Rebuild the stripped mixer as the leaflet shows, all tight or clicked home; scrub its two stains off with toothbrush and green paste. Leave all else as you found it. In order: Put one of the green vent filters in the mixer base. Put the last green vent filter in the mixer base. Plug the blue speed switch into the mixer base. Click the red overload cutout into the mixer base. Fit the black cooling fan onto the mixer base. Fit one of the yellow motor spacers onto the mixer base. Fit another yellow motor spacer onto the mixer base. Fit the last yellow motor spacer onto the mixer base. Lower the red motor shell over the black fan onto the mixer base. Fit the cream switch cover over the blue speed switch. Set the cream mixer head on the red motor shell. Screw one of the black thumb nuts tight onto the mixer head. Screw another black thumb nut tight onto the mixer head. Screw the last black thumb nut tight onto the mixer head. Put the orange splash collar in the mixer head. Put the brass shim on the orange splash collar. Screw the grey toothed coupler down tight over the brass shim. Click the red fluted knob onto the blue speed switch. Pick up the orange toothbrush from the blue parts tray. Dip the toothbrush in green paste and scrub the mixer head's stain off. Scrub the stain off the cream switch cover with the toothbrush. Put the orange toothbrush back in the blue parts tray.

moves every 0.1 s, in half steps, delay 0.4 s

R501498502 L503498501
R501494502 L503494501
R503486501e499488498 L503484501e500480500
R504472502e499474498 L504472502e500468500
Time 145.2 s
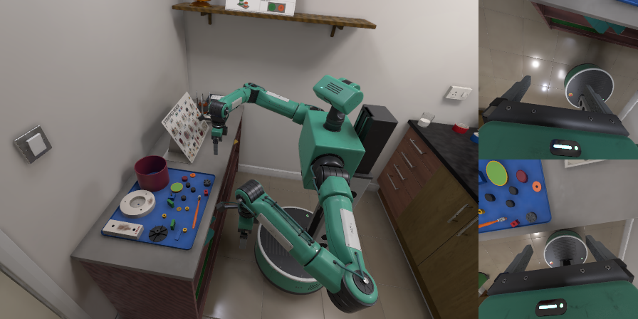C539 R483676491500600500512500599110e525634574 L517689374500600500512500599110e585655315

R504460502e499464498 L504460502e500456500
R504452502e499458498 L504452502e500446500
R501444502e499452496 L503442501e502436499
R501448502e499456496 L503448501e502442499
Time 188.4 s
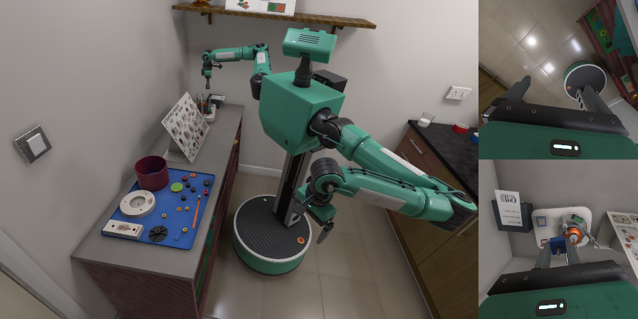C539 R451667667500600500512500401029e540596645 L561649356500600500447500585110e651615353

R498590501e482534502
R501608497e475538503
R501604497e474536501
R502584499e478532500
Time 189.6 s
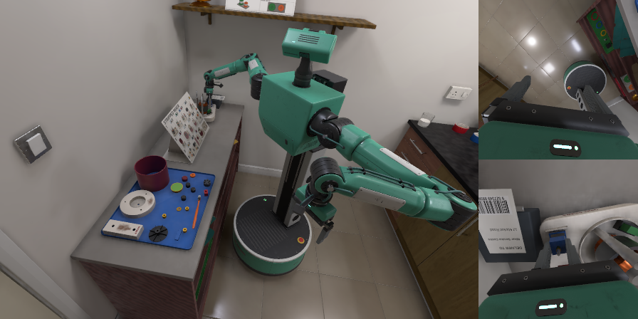C539 R452707684500600501502501400029e528612646 L561649356501600500447500585110e651615353

hold
R503498498
R505498497
hold
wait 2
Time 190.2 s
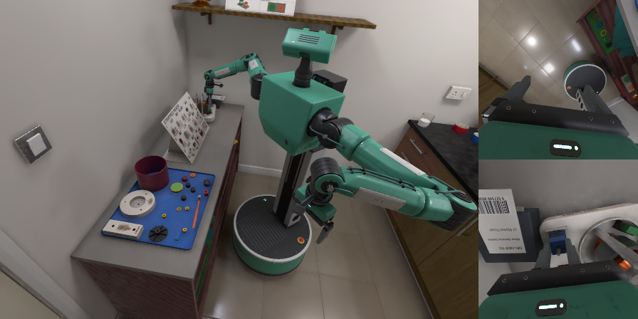C539 R452706684499600500502500400029e528612646 L561649356501600500447500585110e651615353

R501502502
R501508502502500499500
R501510502
R503508501
R502504499
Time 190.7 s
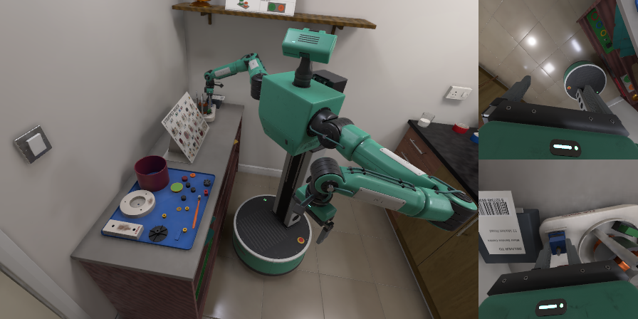C539 R453706683499600500502500400029e529612646 L561649356501600500447500585110e651615353

hold
R503502498
hold
R506500501
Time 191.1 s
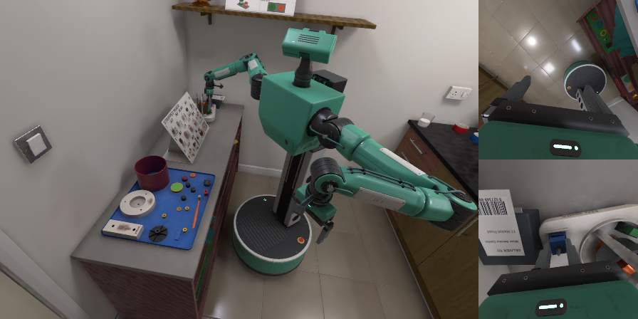C539 R453708684500600501502501400029e528612646 L561649356501600500447500585110e651615353

R504500502
R502500503
R499502503
R499508503
R501516502
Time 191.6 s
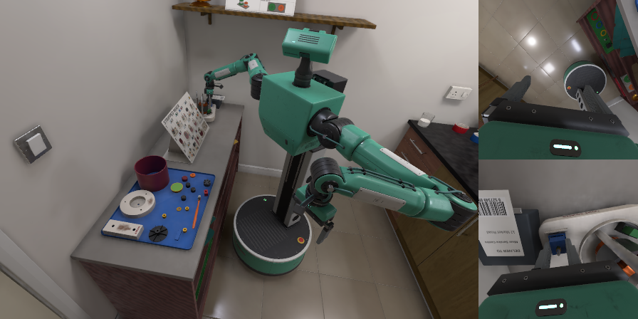C539 R453708683500600501502501400029e528612646 L561649356500600500447500585110e651615353

R503522501
R500526500
R500524500
hold
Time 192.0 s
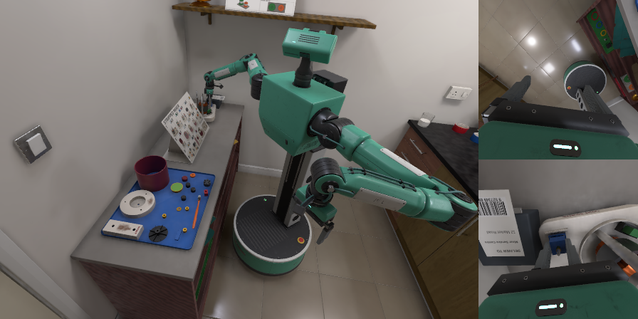C539 R453709684500600500502500400029e527613646 L561649356500600500447500585110e651615353

hold
R501506502
R503494501
R502492499
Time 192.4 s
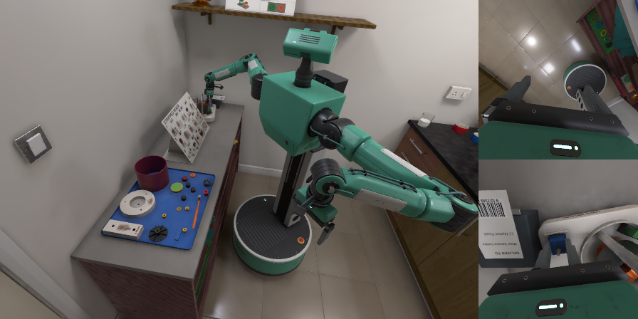C539 R453710684499600501502501400029e527613646 L561650355500600500447500585110e651615353

hold
hold
R503496498
hold
hold
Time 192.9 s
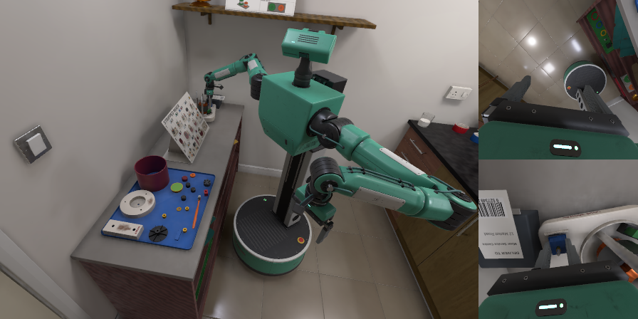C539 R453710684500600500502500400029e527612646 L560649356501600500447500585110e651615353

hold
R502496499
hold
hold
hold
R502496499500500500510
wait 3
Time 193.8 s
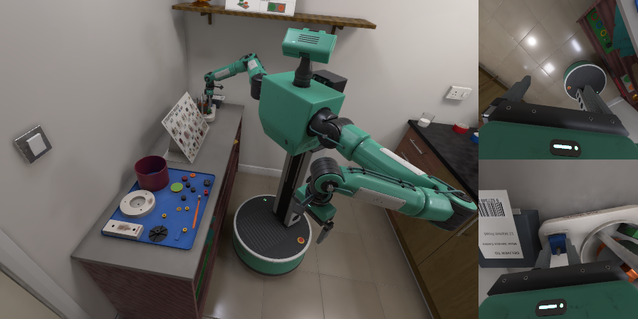C539 R453710684500600501502501400029e527612646 L561649356501600500447500585110e651615353

R503500501
hold
hold
R502478499
R502446499
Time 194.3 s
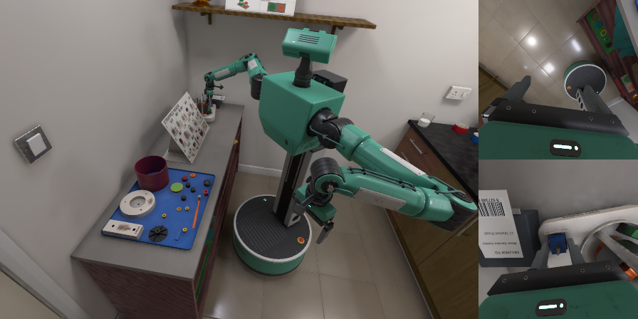C539 R453710683500600501502501400039e527612646 L561649356501600500447500585110e651615352

R503414501
R501392502e529466500
R502384496e530464498
R500386490500496500500e527460496
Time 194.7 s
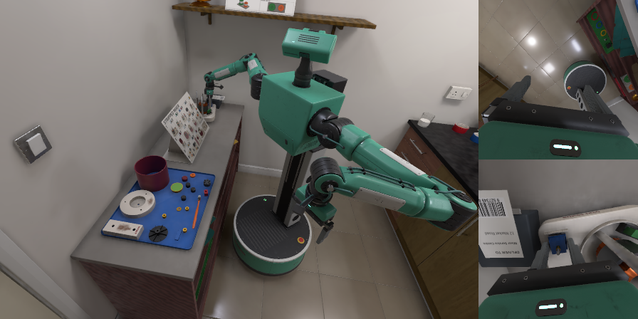C539 R453708683500600501502501400039e528612646 L560649356501600500447500585110e651615353

R497396468500488500500e528462495
R495410440500476500500
R493430412500464500500
R495448394499456498500
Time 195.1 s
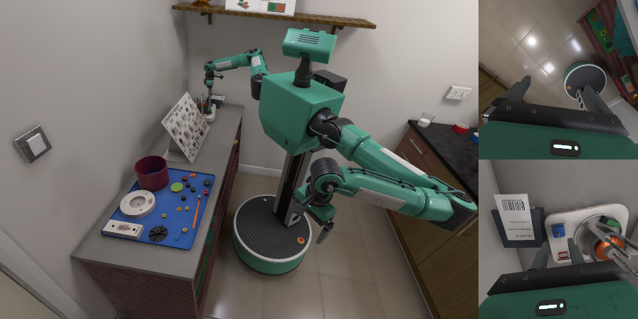C539 R453687683500600501502501400039e534604646 L561649356501600500447500585110e651615353

R494464382499452498500e519486496
R494476378500452500500e513494498
R494486375498450501500e504498499
R497492376497448499500e496502501
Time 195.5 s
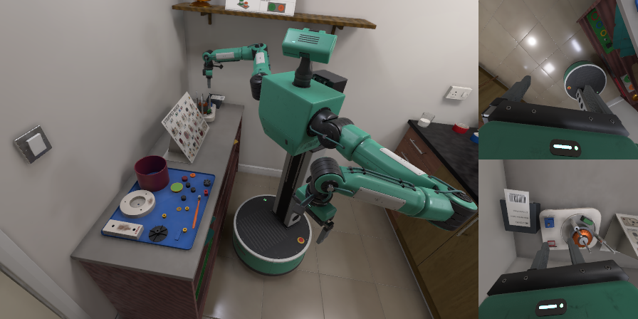C539 R451668671499600501519501402039e540595644 L561649356501600500447500585110e651615353

R499498375499448498500e484504501
R499502375499450498500e475508503
R499506375497450499500e468510503
R500510376497448499500e458512502
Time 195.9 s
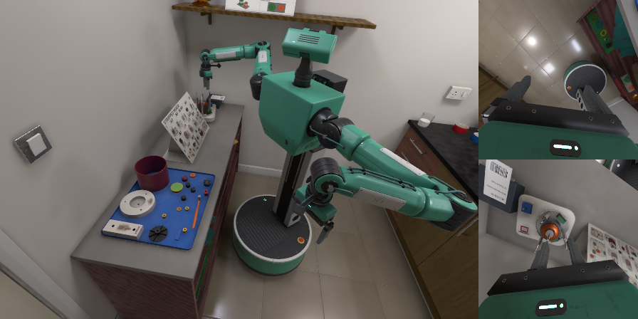C539 R450662645499600501552502415039e542593644 L561649356501600500447500585110e651615353

R503512377499448498500e448512502
R504512376499450498500e441516502
R505516377497450499500
R506518379498450501500
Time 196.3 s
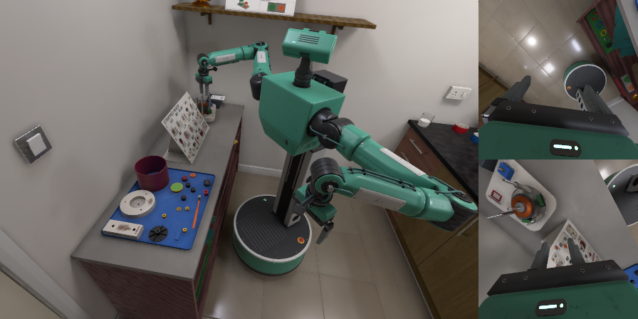C539 R449662618500600501580501441039e538594644 L561649356501600500447500585110e651615353

R508518381500450500500
R509520379499450498500
R510522381497450499500
R513524382498450501500
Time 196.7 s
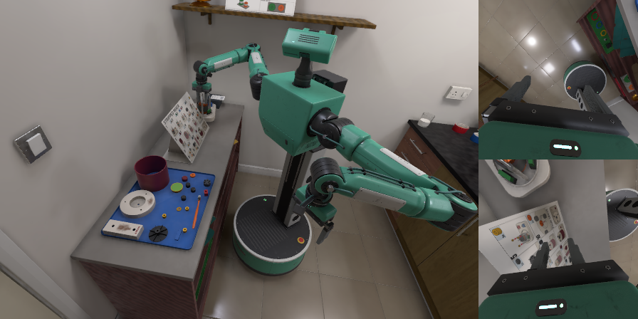C539 R449665591500600501597500476039e525597644 L561649356501600500447500585110e651615353

R513524382500450500500
R515526381499452498500
R515528381497452499500
R516528382498450501500
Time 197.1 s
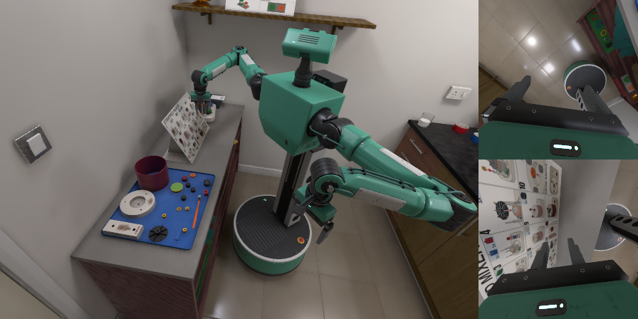C539 R451670564500600501599500514039e503602640 L560649356501600500447500585110e651615353

R517530384500450500500e391558402
R517532384499452498500e401552391
R519530383497452499500
R523534385500452500500
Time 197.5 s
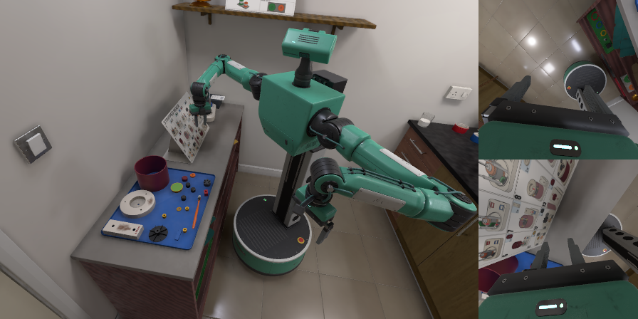C539 R454676537500600500587500549039e477614627 L560649356501600500447500585110e651616353

R522536388500452500500
R521538386498452501500
R524540386497452499500
R525540388497454499500e470536375
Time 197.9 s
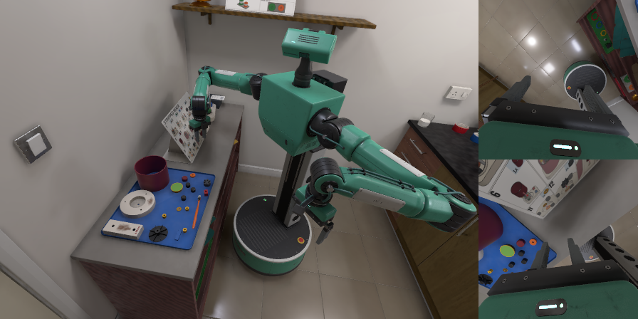C539 R457683511500600500563500578039e456627605 L560649356501600500447500585110e651616353

R526544390500454500500e477530378
R526548393500454500500
R525554398497456499500
R525558405497460499500
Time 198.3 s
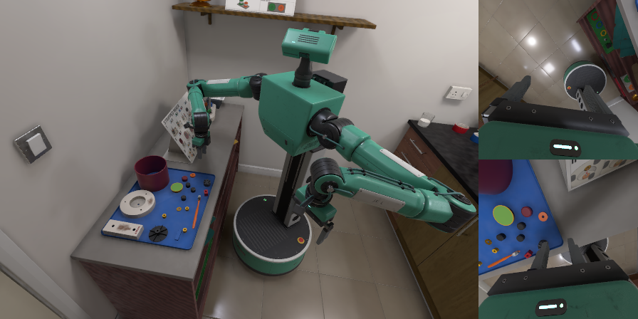C539 R462691486500600501531499595039e444638577 L560649356501600500447500585110e651616353

R522558426498468501500
R514552454498480501500
R505536479497490499500
R499514496
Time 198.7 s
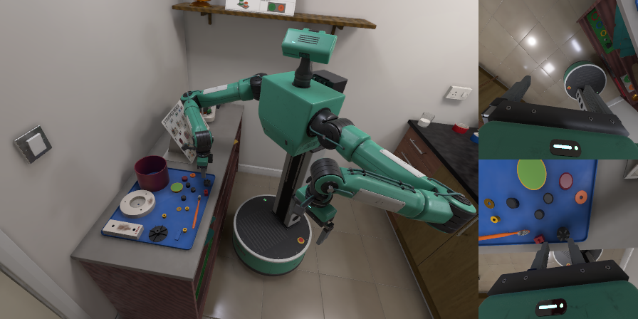C539 R468702462500600501496499600039e441645551 L561649355501600500447500585110e651616352

hold
R502498503500500500500
hold
R499508503
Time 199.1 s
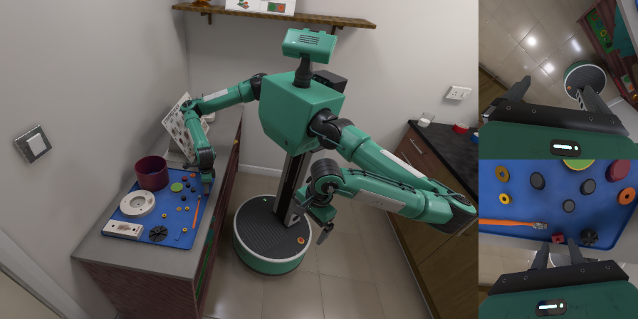C539 R471714450500600501479499598039e443650538 L561650355500600500447500585110e651616352

R496524505500498500500
R498530504
R499524503
R501512502
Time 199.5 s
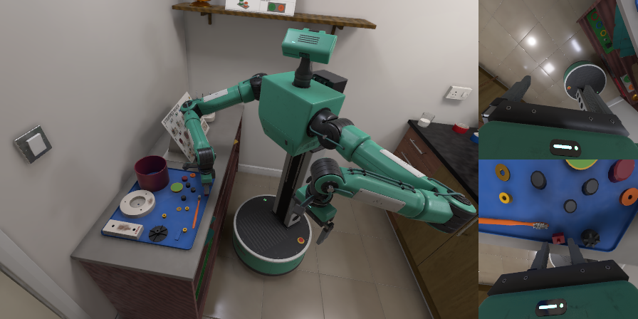C539 R471714450500600500479500598039e443650538 L561649355500600500447500585110e651616353

hold
hold
R499500503
hold
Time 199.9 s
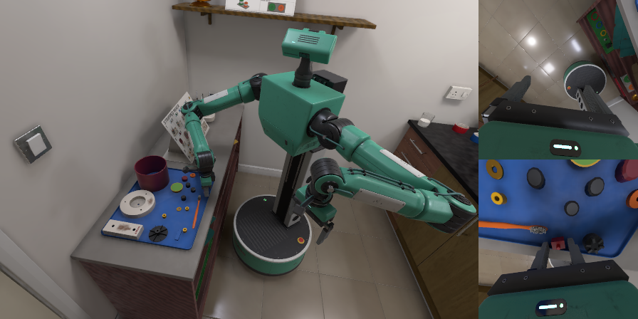C539 R470719450500600501478499597039e444653539 L561649356500600500447500585110e651616353

hold
R498498504
hold
R498500504
hold
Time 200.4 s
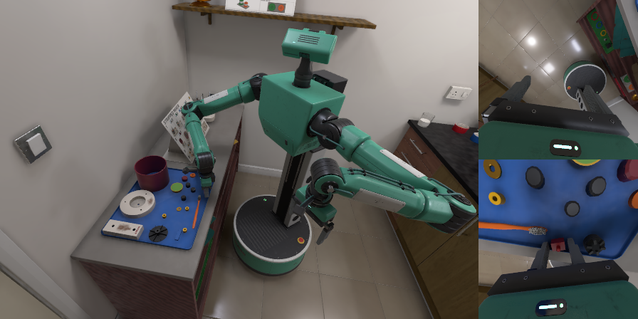C539 R470720450500600501478499597039e444653539 L561649356500600500447500585110e651616353

hold
R501498502500500500461
hold
hold
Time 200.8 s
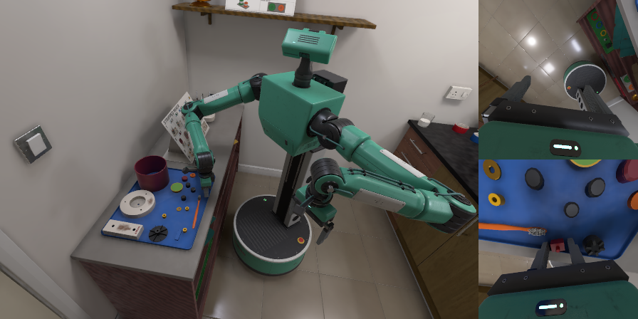C539 R470720450500600501478499597039e444653539 L561649356500600500447500585110e651616353

hold
hold
hold
R501498504
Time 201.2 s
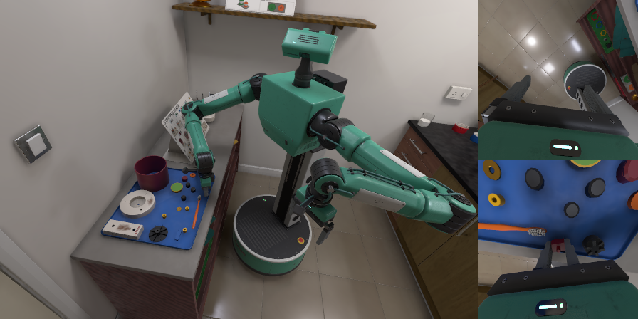C539 R470720450500600501478499597025e444653539 L561649355500600500447500585110e651616353

R498480508499502498500
R499456516499506498500
R493436539500516500500
R488430567500526500500
R482430590500536500500
R481430603500542500500
R480432608501544502500
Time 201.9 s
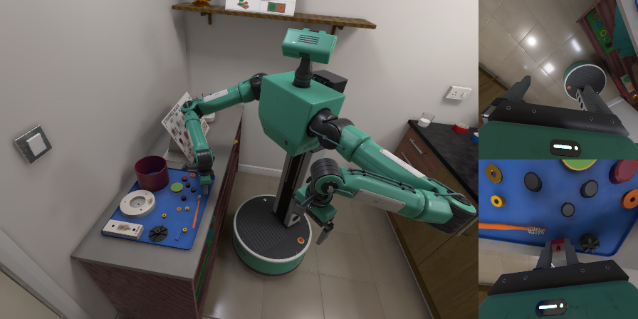C539 R470716452501600500480500598025e443651541 L560649355500600500447500585110e651616352

R481436613503544501500
R481440613502546499500
R479440614502548499500
R477444615500546500500
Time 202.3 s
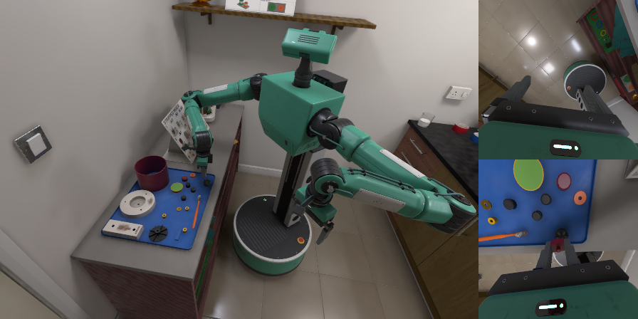C539 R466701469500600499505501600025e441643560 L560649356500600500447500585110e651616353

R478446617500546500500
R480448618502548499500
R480448616503548501500
R478450617503548501500
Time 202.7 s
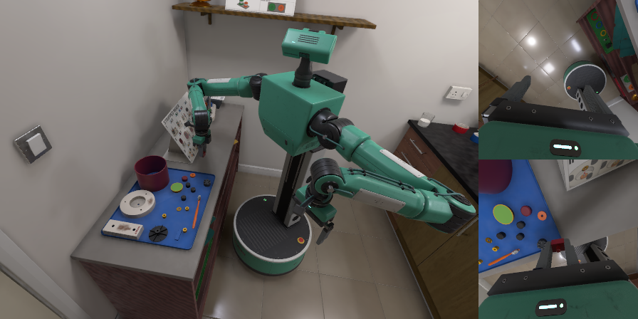C539 R462687493500600500539500592025e446634585 L560649356500600500447500585110e651616353

R480452618502548499500
R480454618500548500500
R480456618501550502500
R480460618501550502500e609460563
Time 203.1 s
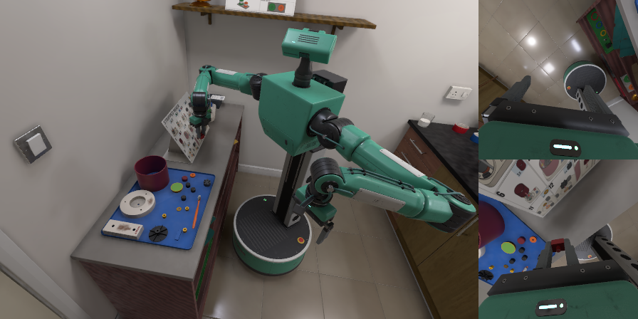C539 R457676518500600500569500573025e461623612 L560649356500600500447500585110e651616353

R480460618502548499500
R479462621502550499500
R480466623501550502500
R479468621501550502500e590478525
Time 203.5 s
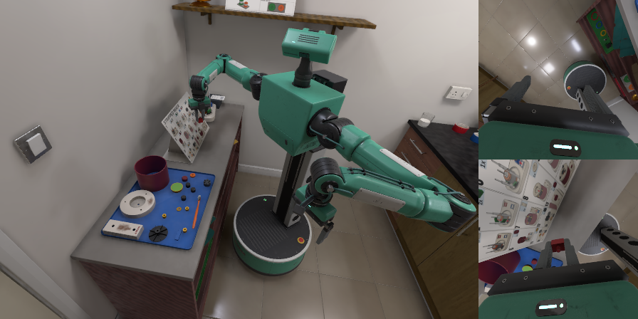C539 R452666544500600500590500543025e485610632 L561649356500600500447500585110e651616353

R481468620500550500500e573486515
R480472623502550499500e564490512
R480478626503550501500e553488507
R480482626503552501500e548490506
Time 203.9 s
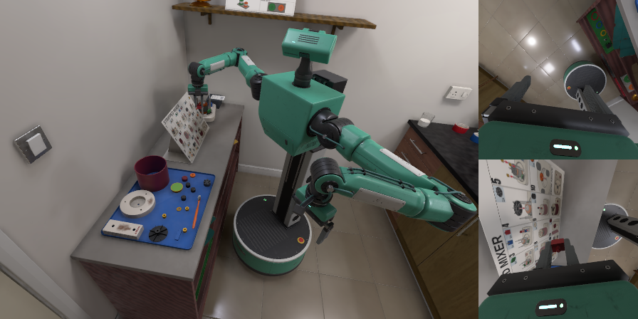C539 R448659568501600500599499511025e508603642 L561649356500600500447500585110e651616353

R480484623501552502500
R480488626501552502500
R480494626503552501500
R480504626503552501500e503500501
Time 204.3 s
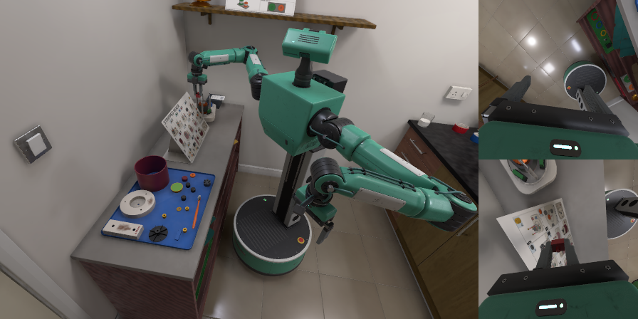C539 R443652598501600500595499468025e523600644 L561649356500600500447500585110e651615353

R480512626501550502500
R479522624501550502500
R480532623503550501500
R480544616503548501500e467512498
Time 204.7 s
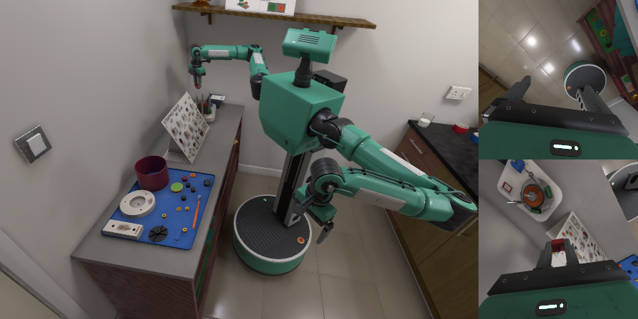C539 R438650625501600500575499434025e529597645 L561649356500600500447500585110e651615353

R482558607503546501500e460522498
R483576599503540501500
R485592588501536502500
R487604570501528502500
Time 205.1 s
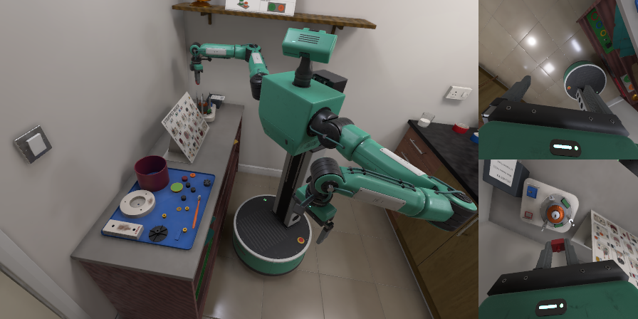C539 R434654653500600499544499410025e527598644 L561649356500600500447500585110e651615353

R491614550503522501500
R494620533503514501500e448538492
R496618519500508500500e453540489
R498600508500504500500
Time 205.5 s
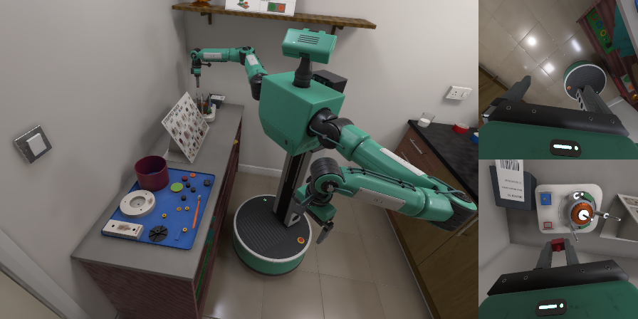C539 R431670675500600499514499401025e518603644 L560649356500600500447500585110e651615353

R499576503
R502544499
hold
hold
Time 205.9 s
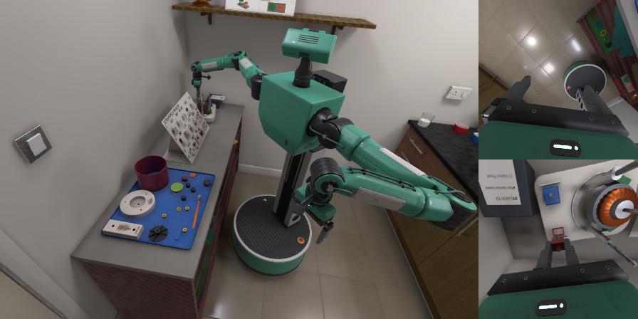C539 R429696683500600500502500400025e507610642 L560649356500600500447500585110e651615352

hold
hold
hold
hold
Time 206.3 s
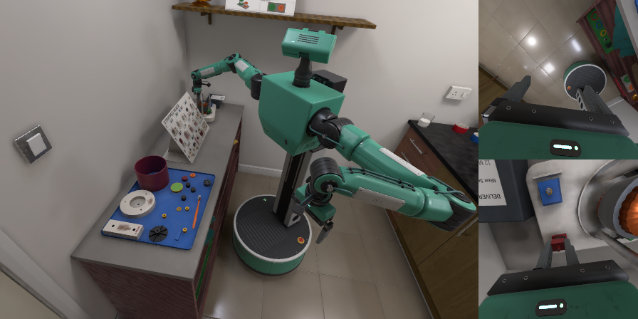C539 R429707684500600500501500400025e501613640 L560649356501600500447500585110e651616352

R504496495
hold
hold
hold
R504502499
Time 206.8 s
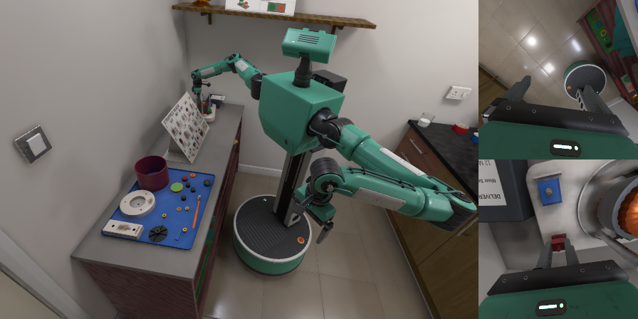C539 R429707684501600500501500400025e501613640 L560649356501600500447500585110e651615353

R506506498
R504508499
R506508501
R504506499500500500500
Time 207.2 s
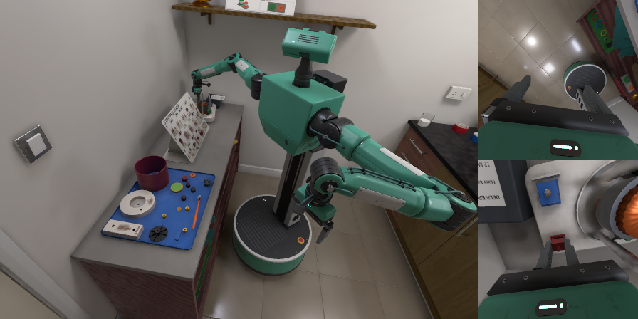C539 R429706683501600500501500400025e502613640 L560649356501600500447500585110e651615353

hold
R506506498
hold
R507504500
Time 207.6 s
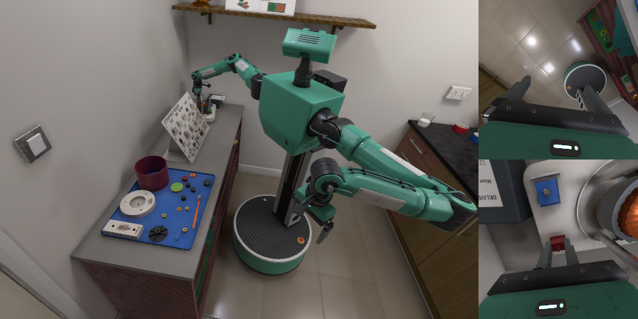C539 R429708683500600500501500400025e502613640 L561649356501600500447500585110e651615353

R508504502
R507504503
R504506502
R504510502
R504516502
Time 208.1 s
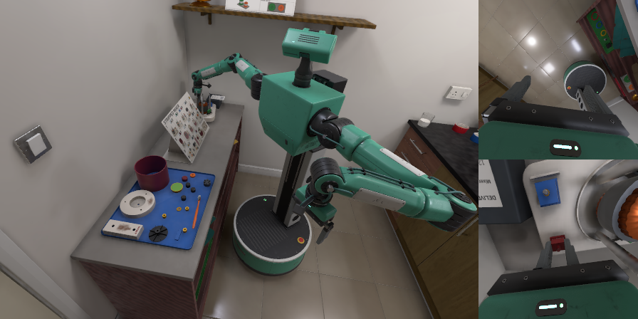C539 R429708683499600501501501400025e502613640 L561649356501600500447500585110e651615353

R506520501
R506524501
R506528501
R506526501
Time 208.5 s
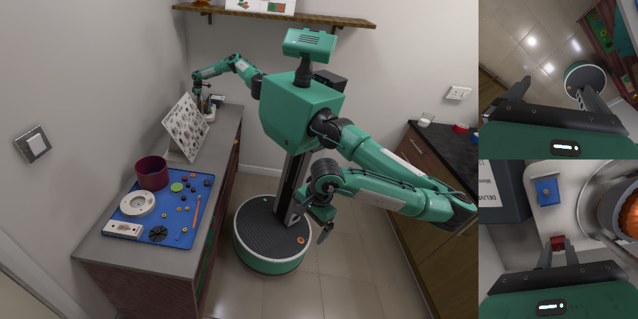C539 R429708683499600500501500400025e502613640 L561649356500600500447500585110e651615353

hold
hold
hold
R504510499
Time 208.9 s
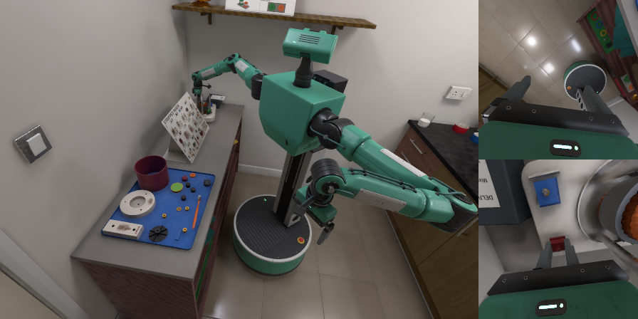C539 R429709683499600501501501400025e501613640 L561650355500600500447500585110e651615353

R503494501
R503490501
hold
hold
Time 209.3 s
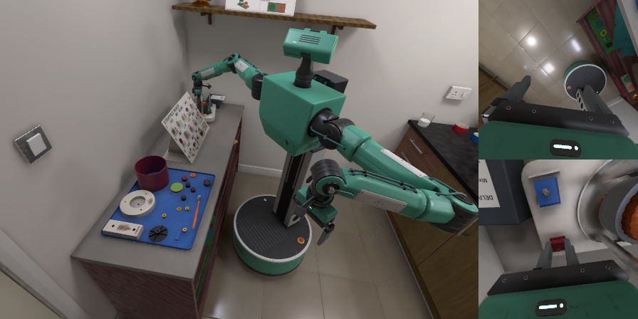C539 R429709683499600501501501400025e500614640 L561650355500600501447500585110e651615353

R503494498
hold
hold
hold
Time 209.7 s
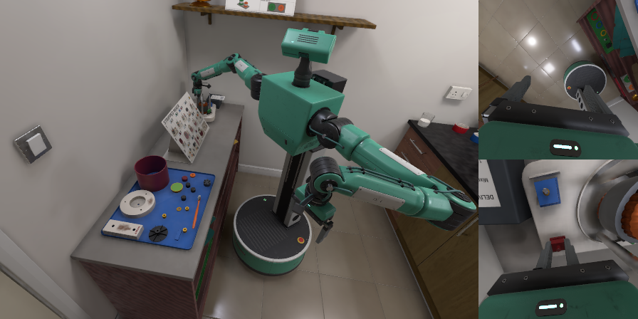C539 R429709683500600500501500400025e501613640 L560649356501600500447500585110e651615353

R503496498
hold
hold
hold
R502496499500500500510
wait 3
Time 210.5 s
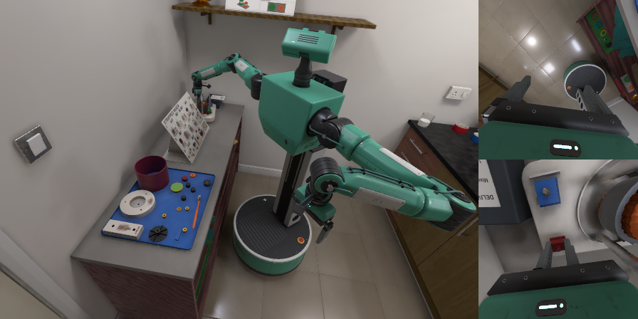C539 R429709683500600500501500400025e501613640 L560649356501600500447500585110e651616353

hold
hold
hold
R503478501
R503446501
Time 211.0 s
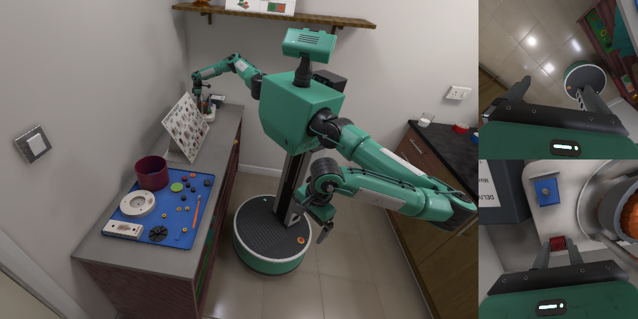C539 R429709683500600500501500400035e501613640 L560649356501600500447500585110e651615353

R503414501
R503390498
R503380486500498500500e541470510
R502380472500494500500e541476510
R505388451500488500500
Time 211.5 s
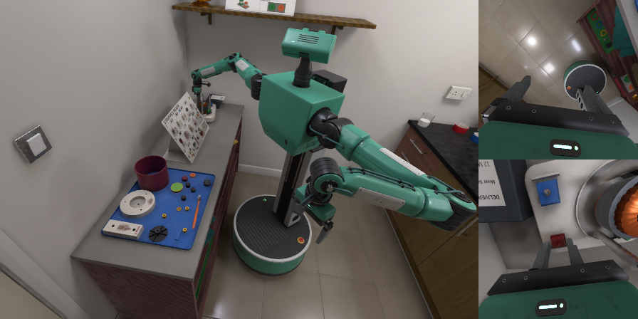C539 R429704683500600500501500400035e503611641 L560649356501600500447500585110e651615352

R506398428500482500500
R508412409500478500500
R506428396499474498500e536482502
R508442388499472498500e526490502
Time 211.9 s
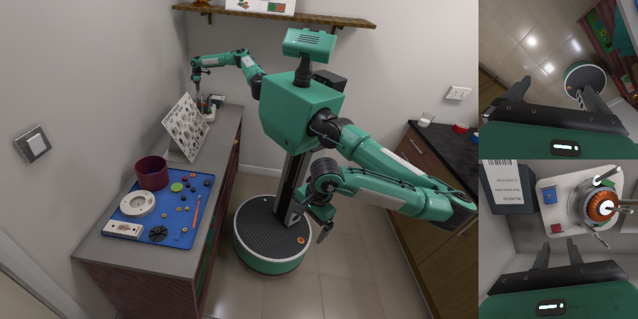C539 R429683681500600500502500400035e513605643 L561649356501600500447500585110e651615353

R507454383497472499500e520490501
R509462379497472499500e510494500
R509470375499470498500e503500501
R509478375499470498500
